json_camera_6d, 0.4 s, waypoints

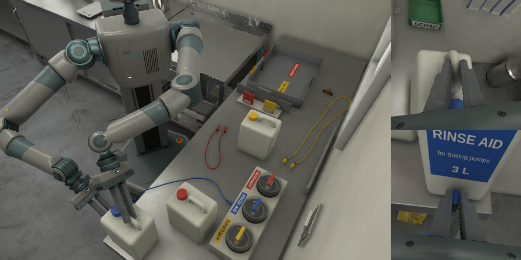R -309 338 1077, 63 75 19, -57 62 -54, 12. L -210 278 904, 34 94 6, -50 24 -83, 16. Base. Camera 1899, 0 -66 -75
{"right": {"position": [-0.309, 0.338, 1.077], "rotation": [0.523, -0.229, -0.821, -0.573, 0.619, -0.538], "gripper": 0.012}, "left": {"position": [-0.210, 0.278, 0.904], "rotation": [0.795, -0.248, -0.554, -0.504, 0.238, -0.830], "gripper": 0.016}, "base": [0.000, 0.000, 0.000]}

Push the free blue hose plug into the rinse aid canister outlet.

{"right": {"position": [-0.291, 0.346, 1.066], "rotation": [0.492, -0.258, -0.832, -0.573, 0.624, -0.532], "gripper": 0.000}, "left": {"position": [-0.213, 0.288, 0.915], "rotation": [0.794, -0.232, -0.561, -0.507, 0.255, -0.823], "gripper": 0.000}, "base": [0.000, 0.000, 0.000]}
